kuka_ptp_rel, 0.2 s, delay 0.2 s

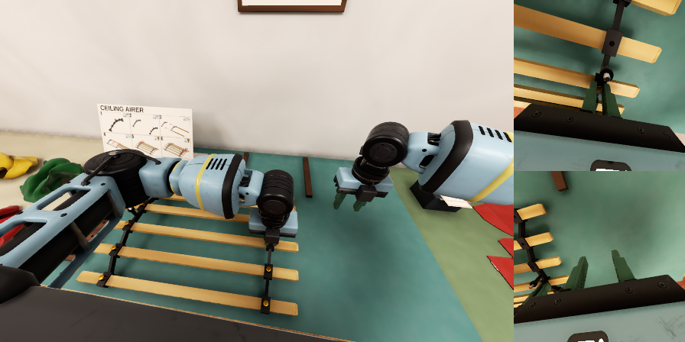R joints 115 43 -97 105 91 -85 61, 486 -201 158, 0 0 -100, 1 -100 0, 44. L joints 100 15 -92 107 78 -88 94, 387 2 88, -2 -1 -100, 3 -100 1, 11. Torso joints 446. Base. Head 8 44. Camera 172 11 563, 71 10 -69, 14 -99 0

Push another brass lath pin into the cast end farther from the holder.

R: PTP_REL {A1 -0.03, A2 -0.04, A3 -0.01, A4 -0.10, A5 0.00, A6 0.02, A7 -0.07}
L: GRIP(24.1)
